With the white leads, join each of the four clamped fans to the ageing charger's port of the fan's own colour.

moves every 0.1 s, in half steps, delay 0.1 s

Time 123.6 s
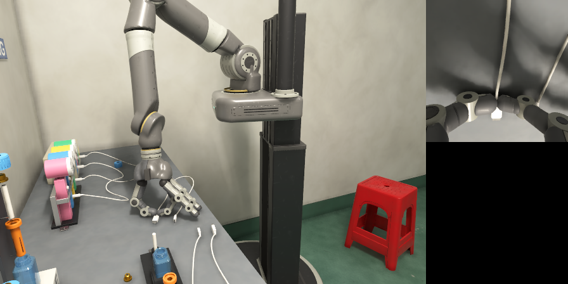C516 R455614448505597478600494496000t500488657i530619662m500509660r470619662e454452491

Ri500492506r500492506
Ri500492506r500492505
Ri500492506r500492505
Rt500507497m500487493r500493504
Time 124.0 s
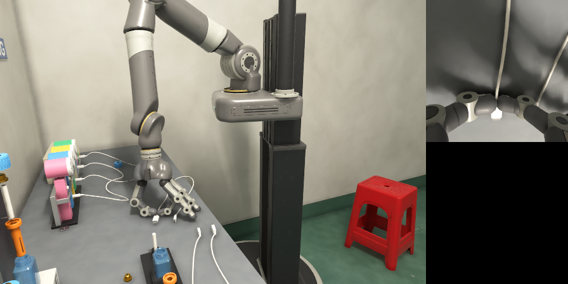C516 R455614448506597478600493496000t500488657i530617663m500509660r470609669e453452492

R500498500t500511493m500480487r500493504
R500490500t500515491m500475483r500494503
R497476499i500493505m500475482r500494503
R498466501t500514491i500494504m500477483r500494503
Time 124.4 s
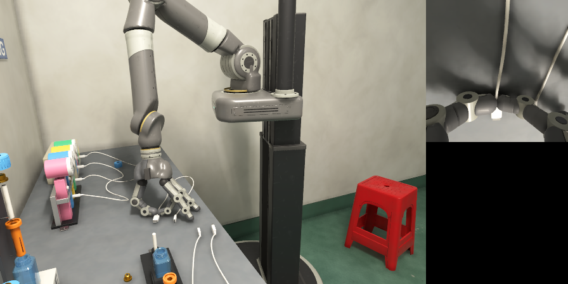C516 R455612448506597478600493496000t500488657i530612667m500508660r470601673e454450493

R501476502t500511494i500494504m500482488r500493503
Rt500508496i500494504m500487492r500493503
Rt500507496
Ri500499500r500499500
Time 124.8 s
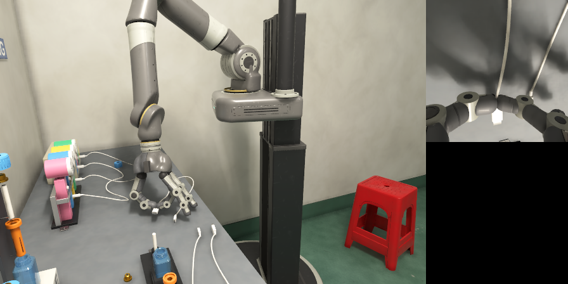C516 R455608448505597478600494496000t500488657i530605672m500508661r470593677e455447495

Ri500502498
Ri500502499r500502499
Ri500497502
R500510500i500496502
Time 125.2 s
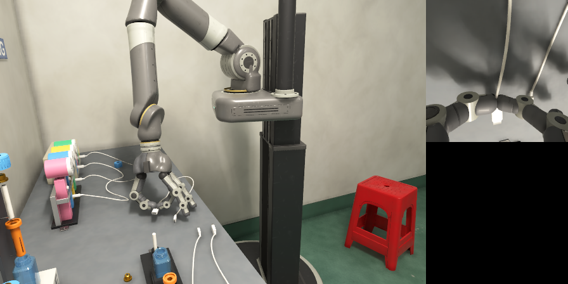C516 R455608448505597478600494496000t500488657i530606671m500508661r470593677e455447495

R500528500i500500499
R500530500i500501499
Ri500497501
R501508502t500509495i500493504m500485490
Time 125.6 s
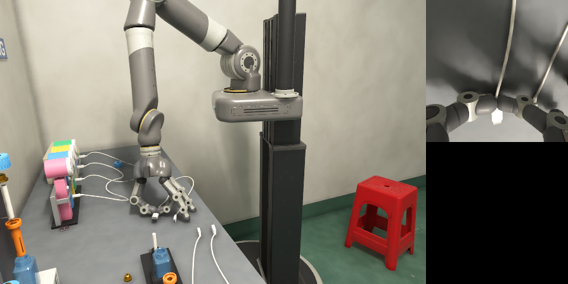C516 R454612448507597478600492496000t500488657i530605671m500508661r470594676e453451495

Rt500511494m500483489r500501500
R501506502499500506500t500512493m500480487
Rt500514492m500478485
Rt500515490i500494503m500475482
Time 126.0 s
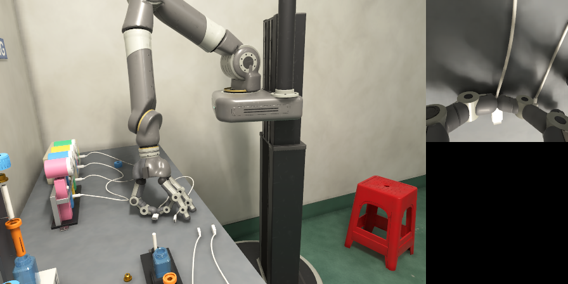C516 R454613448508597478600491496000t500489658i530604672m500508661r470595676e452452496

Rt500513491i500497502m500478484r500503499
Rt500506495i500506497m500488491r500514492
Rt500499499i500511493m500500497r500520489
Rt500496500i500512492m500505499r500525483
R502502499t500496501i500511492r500515489
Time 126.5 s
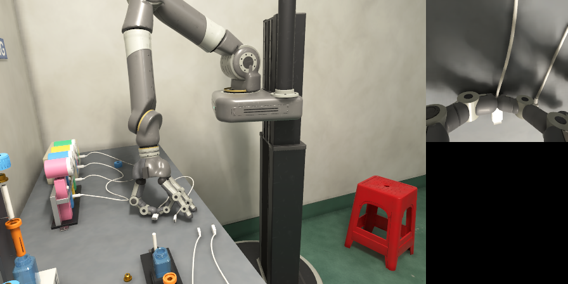C516 R454613448507597478600492495000t500488657i530611668m500509660r470612667e453452494

Rt500496501i500509493m500505501r500509492
R500492500t500498501i500510491m500502501r500505496
R500478500i500506494
R500478500m500499500r500504496
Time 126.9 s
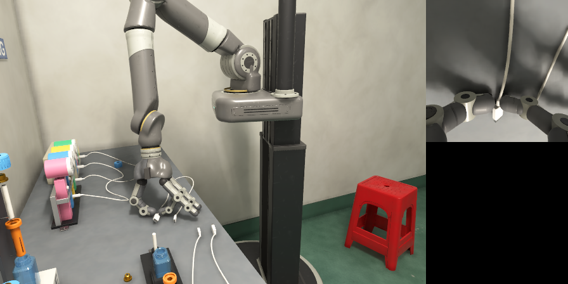C516 R455612448505597478600494496006t500484658i530622660m500514660r470622659e455449493

R498488501i500503497r500502498
R498498501t500501500i500503497
Ri500503497
hold
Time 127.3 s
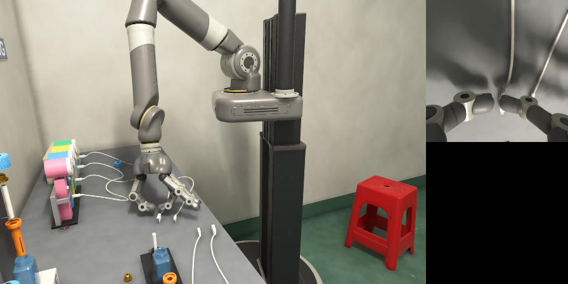C516 R454610448505597478600494496005t500484658i530620661m500513660r470625657e455448494

R502494499499500498500i500503497
R502480496494500494500i500503497
R503474491495500492500i500503497
R502478489502500492500i500507494
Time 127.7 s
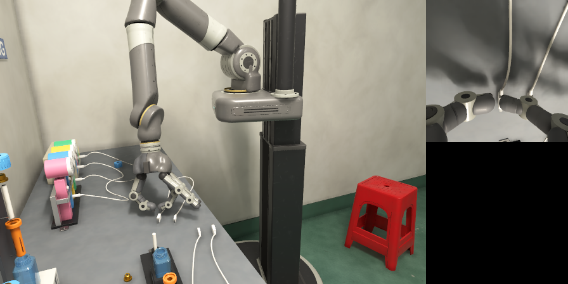C516 R455607447507597475600491496005t500485658i530618663m500513660r470625657e452448501

R502486489506500494500
R503494493i500508493
Ri500503497
hold
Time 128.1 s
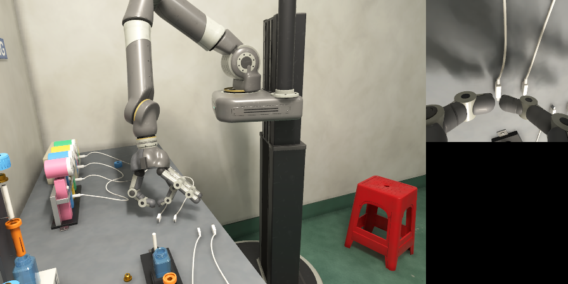C516 R456604446511597478599488496005t500485658i530625657m500513660r470625657e452448504

hold
hold
R509512496
R517526493
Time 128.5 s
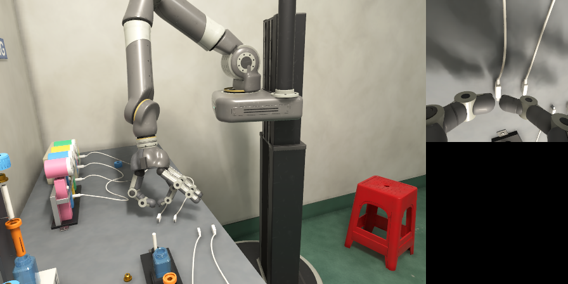C516 R456605445511597478599488495005t500485658i530625657m500513660r470625657e452449502

R513532491500502500500
R502528496
R494516502
R489508502
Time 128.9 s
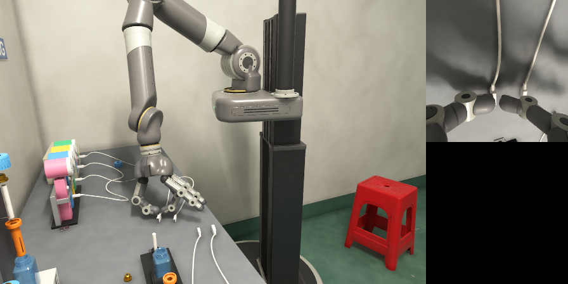C516 R457610444510597477599488495002t500487656i530625657m500513660r470625657e451452497

R486506500t500497503
R486504500t500495503
R488504500t500494504
R491506501t500495504
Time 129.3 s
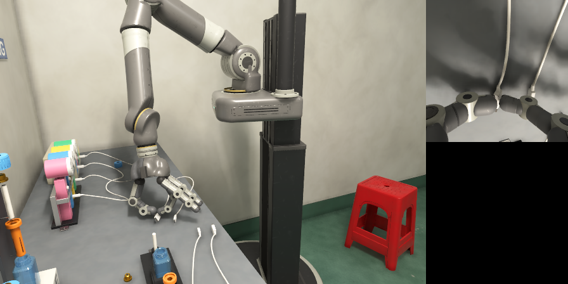C516 R454611444510597477599488495004t500486657i530625657m500513660r470625657e449453499

R491504501
R491504501t500501500
R494504502t500502499
R496504501t500502498
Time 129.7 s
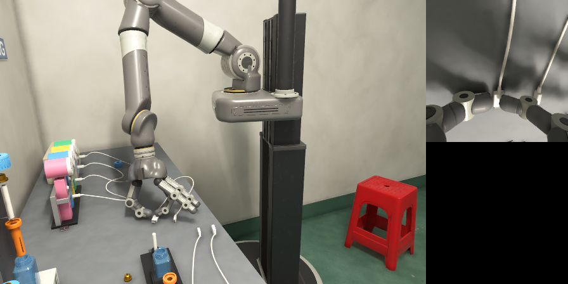C516 R453612444511597477599488495006t500483659i530625657m500513660r470625657e448455500

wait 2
Rm500501501
hold
R501502502
R504502507500506507500
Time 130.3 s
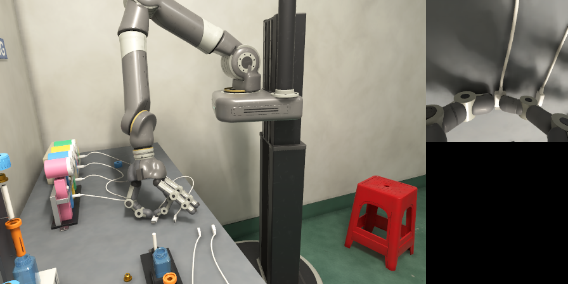C516 R452612444511597477599488495005t500485658i530625657m500513659r470625657e448455500

R509502513500512512500
R509502513501510509500m500501502
R504504514m500502502
R503508512m500502502
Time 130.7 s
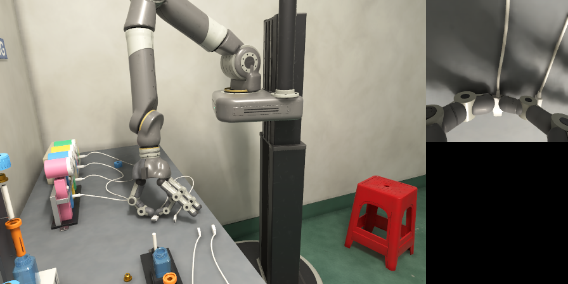C516 R454613447504597477599494489004t500485658i530625657m500512659r470625657e455450490

R503510508
R503508501m500502503
R501508497m500503504
hold
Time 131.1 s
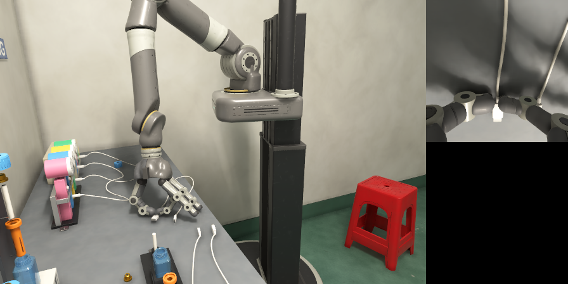C516 R454613448503597477599494488003t500485658i530625657m500511658r470625657e455451490

R499510498m500504505
Rm500505505
Rm500505506
Rm500506507
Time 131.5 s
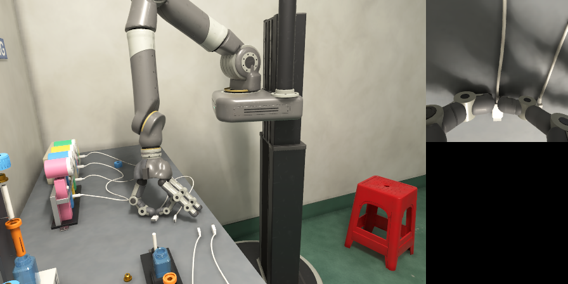C516 R454614448503597477599494488003t500485658i530625657m500511657r470625657e455451490

Rm500507507
R502506499m500502502
Rt500500501
Rt500504501m500495500
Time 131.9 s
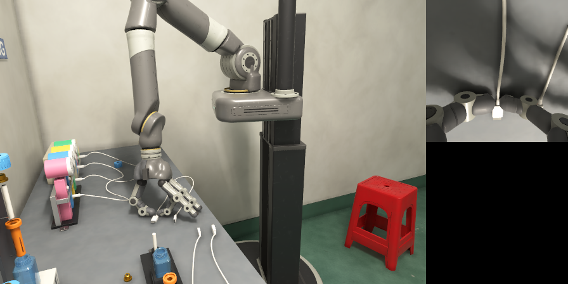C516 R454614448503597477599494488005t500485657i530625657m500513661r470625657e455451489

Rm500494500
Rt500504500
Rt500504501m500495500
Rt500500499i500499501m500497499
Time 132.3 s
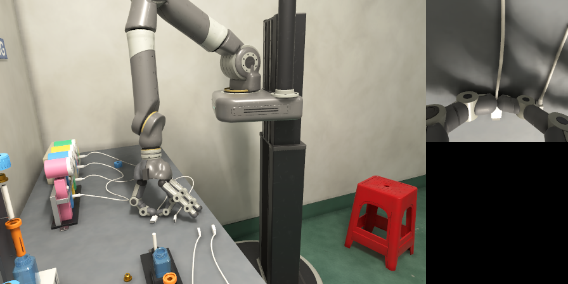C516 R454614448503597477599494488000t500488658i530625657m500510661r470625657e456451489

Rt500502498i500495504m500493496r500496504
Rt500505497i500493506m500489494r500493506
Ri500492506m500489494r500493506
Ri500492506r500492506
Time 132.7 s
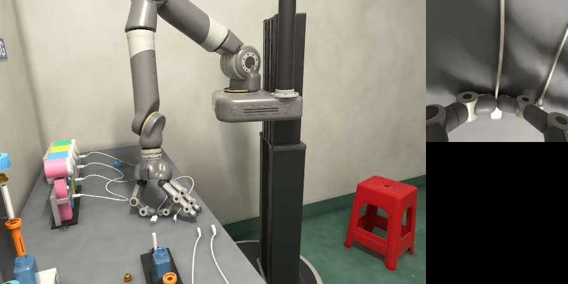C516 R454614448503597477599494488000t500488657i530620661m500509660r470620661e456451489

Ri500492506r500492506
Ri500492506r500492506
Rr500492505
Ri500492505r500492505
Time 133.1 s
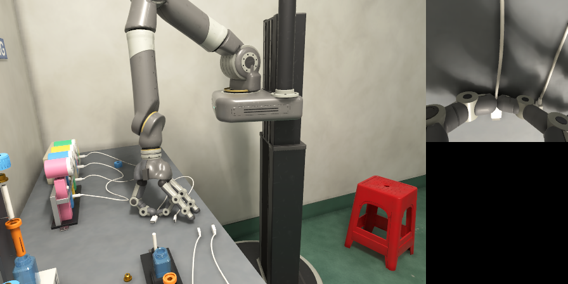C516 R454614448504597477599493488000t500487657i530617663m500509660r470611668e455451490

R500502500t500510495i500492505m500483490
R500494500t500515491i500492505m500476483r500494503
R500482500t500516490i500492505m500475481r500495503
R500468500i500492505m500474481r500495503
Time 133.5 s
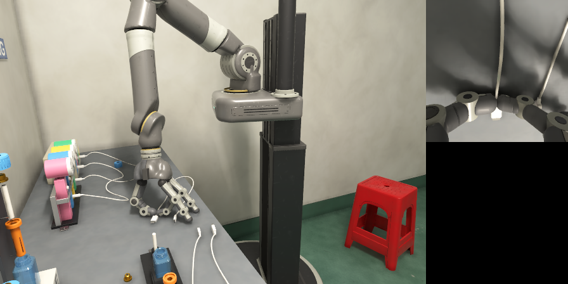C516 R454613448504597477599493488000t500488658i530612667m500509661r470603673e455450491

R500470500t500513492i500492505m500478485r500494503
R499484498t500510494i500492505m500483489
Rt500508496i500492504m500486492r500496502
Ri500491504r500497501
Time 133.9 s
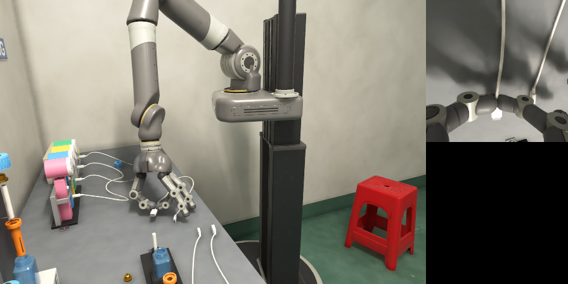C516 R454608448504597477599494489000t500488658i530602673m500509661r470597676e457447494

Ri500493504
Ri500513493m500486491r500515492
Rr500515492
Ri500515491r500515491
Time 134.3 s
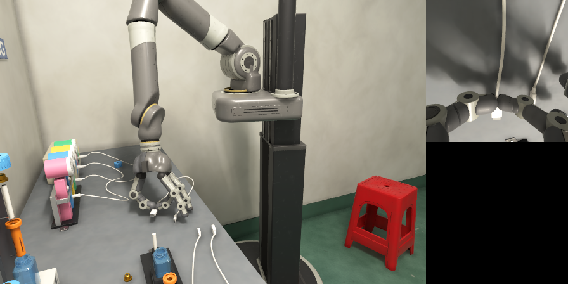C516 R454608448504597477599494488000t500488658i530603672m500509662r470603673e457447494

Ri500514490r500514490
Ri500514489r500514489
Ri500511491r500514489
Ri500507494
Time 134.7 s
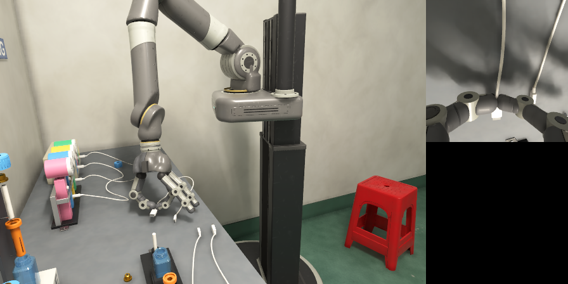C516 R454608448504597477599494488000t500488658i530620660m500509662r470620661e457447494

Ri500504497
hold
hold
R494472513496504501500
